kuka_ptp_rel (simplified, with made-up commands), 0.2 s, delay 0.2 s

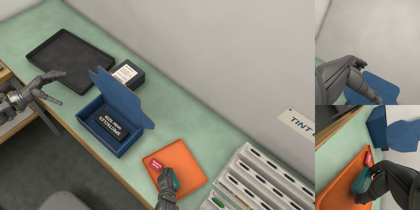R joints 43 80 -62 100 91 -25 -64, 532 -399 34, 51 -26 -82, 45 89 0, 68, tips 13 0 105, 17 82 106, 3 78 105, -11 77 102, -23 77 91. L joints 88 49 -75 143 15 -81 147, 483 51 362, 62 -73 -28, -79 -55 -28, 81, tips 13 10 103, 18 -89 104, 3 -89 105, -11 -90 102, -24 -88 86. Torso joints 806. Base. Camera 318 -401 981, 44 24 -87, 59 -81 7

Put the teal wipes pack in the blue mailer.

R: PTP_REL {A1 2.15, A2 -2.93, A3 0.66, A4 3.71, A5 -7.24, A6 -4.02, A7 7.86}
R: GRIP(53.0)
